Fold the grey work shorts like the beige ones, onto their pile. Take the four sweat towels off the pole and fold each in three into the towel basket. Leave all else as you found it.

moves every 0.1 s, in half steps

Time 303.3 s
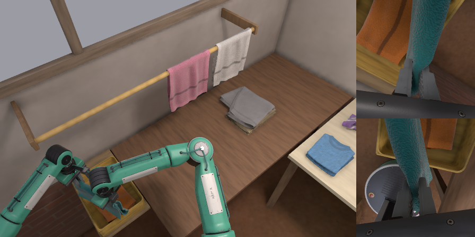C550 R420758352494600504549499587009e511710380 L381757374506600497451500413010e339723295

B503515494
hold
R506496499
hold
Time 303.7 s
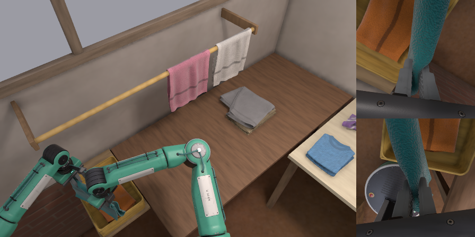C550 R418757352494600504550500586009e509710379 L380757374506600496450500414010e336723296

hold
hold
hold
hold
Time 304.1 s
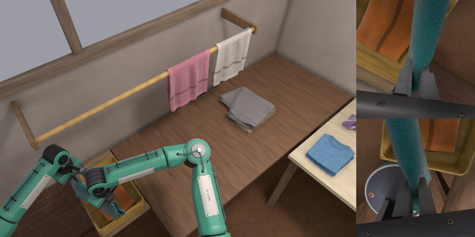C550 R418757352494600504550500587009e509710379 L379757374506600496450500414010e336723296

hold
hold
hold
hold
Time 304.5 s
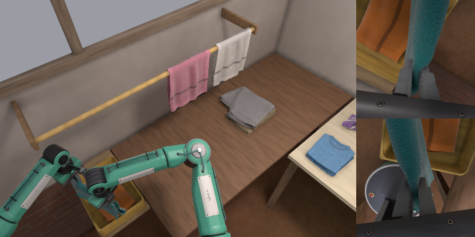C550 R418757352494600504550500587009e509710379 L379757374506600496450500414010e336723296

hold
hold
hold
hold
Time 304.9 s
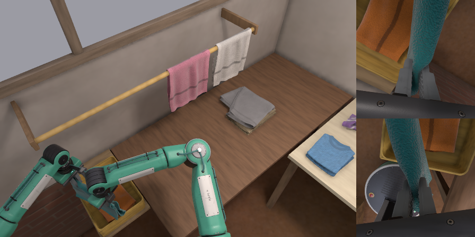C550 R418757352494600504550500587009e509710379 L379757374506600496450500414010e336723296

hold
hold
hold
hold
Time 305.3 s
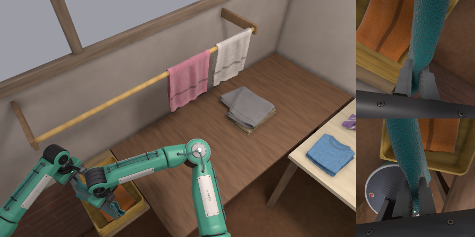C550 R418757352494600504550500587009e509710379 L379757374506600496450500414010e336723296

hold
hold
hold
R491498502500506500500 L498498510500504500500
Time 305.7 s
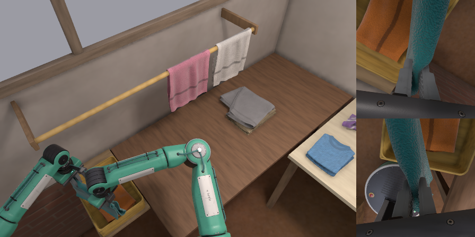C550 R418757352494600504550500587009e509710379 L379757374506600496450500414010e336723296

R480498506500510500500 L495498522500510500500
R469500510500516500500 L493500533500516500500
R463502512500520500500 L489500543500520500500
R463502512500522500500 L487500542502520500500
